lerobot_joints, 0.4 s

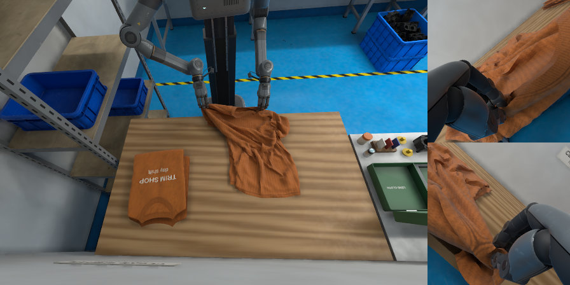R joints 32 57 -106 111 -41 -68 125, 376 -131 77, 31 3 -95, 95 7 31, 0, tips 17 45 120, 25 59 125, 6 59 125, -13 52 121. L joints -34 7 -13 92 -76 5 76, 398 188 31, 38 -7 -92, -91 14 -39, 0, tips 17 -48 120, 25 -60 125, 6 -59 125, -13 -52 121. Torso joints 793. Base. Camera 1117 -70 957, -48 -3 -87, 8 99 -8
{"right_j1.pos": 31.7, "right_j2.pos": 57.3, "right_j3.pos": -105.9, "right_j4.pos": 111.0, "right_j5.pos": -40.8, "right_j6.pos": -68.0, "right_j7.pos": 125.2, "right_grip.pos": 0, "right_thumb_x.pos": 16.7, "right_thumb_y.pos": 45.4, "right_thumb_z.pos": 120.0, "right_index_x.pos": 24.6, "right_index_y.pos": 59.0, "right_index_z.pos": 124.8, "right_middle_x.pos": 5.6, "right_middle_y.pos": 58.9, "right_middle_z.pos": 124.7, "right_ring_x.pos": -13.0, "right_ring_y.pos": 52.1, "right_ring_z.pos": 120.8, "left_j1.pos": -33.8, "left_j2.pos": 6.7, "left_j3.pos": -12.5, "left_j4.pos": 91.9, "left_j5.pos": -76.4, "left_j6.pos": 5.2, "left_j7.pos": 75.9, "left_grip.pos": 0, "left_thumb_x.pos": 16.9, "left_thumb_y.pos": -47.8, "left_thumb_z.pos": 119.8, "left_index_x.pos": 24.6, "left_index_y.pos": -59.8, "left_index_z.pos": 125.0, "left_middle_x.pos": 5.6, "left_middle_y.pos": -58.9, "left_middle_z.pos": 125.0, "left_ring_x.pos": -13.0, "left_ring_y.pos": -51.8, "left_ring_z.pos": 121.3, "t1.pos": 793.3, "forward.pos": 0.0, "left.pos": 0.0, "turn_left.pos": 0.0}

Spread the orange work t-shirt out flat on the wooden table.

{"right_j1.pos": 31.7, "right_j2.pos": 57.3, "right_j3.pos": -105.9, "right_j4.pos": 111.0, "right_j5.pos": -40.9, "right_j6.pos": -68.0, "right_j7.pos": 125.2, "right_grip.pos": 0, "right_thumb_x.pos": 22.3, "right_thumb_y.pos": 73.7, "right_thumb_z.pos": 103.6, "right_index_x.pos": 22.6, "right_index_y.pos": 34.8, "right_index_z.pos": 113.5, "right_middle_x.pos": 5.6, "right_middle_y.pos": 45.8, "right_middle_z.pos": 118.4, "right_ring_x.pos": -13.1, "right_ring_y.pos": 52.0, "right_ring_z.pos": 120.8, "left_j1.pos": -34.0, "left_j2.pos": 6.4, "left_j3.pos": -12.3, "left_j4.pos": 91.7, "left_j5.pos": -76.3, "left_j6.pos": 5.5, "left_j7.pos": 75.5, "left_grip.pos": 0, "left_thumb_x.pos": 21.6, "left_thumb_y.pos": -72.9, "left_thumb_z.pos": 105.2, "left_index_x.pos": 22.7, "left_index_y.pos": -36.7, "left_index_z.pos": 114.5, "left_middle_x.pos": 5.6, "left_middle_y.pos": -46.5, "left_middle_z.pos": 119.4, "left_ring_x.pos": -13.0, "left_ring_y.pos": -52.7, "left_ring_z.pos": 121.3, "t1.pos": 793.3, "forward.pos": 0.0, "left.pos": 0.0, "turn_left.pos": 0.0}
